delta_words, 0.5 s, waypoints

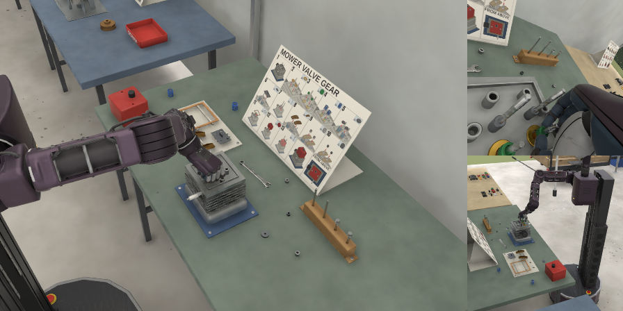R -54 941 862, 0 100 0, 91 0 -42, 3, tips 14 26 90, 15 47 91, 5 36 57, -8 34 51, -18 33 46. Base. Camera 1080, 1 70 71, 100 -1 0

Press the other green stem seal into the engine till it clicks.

R left 1 up 7 away 1 tipaway 0 close 3t502518491i504484489m500501497r499502496l500502497 B500500500
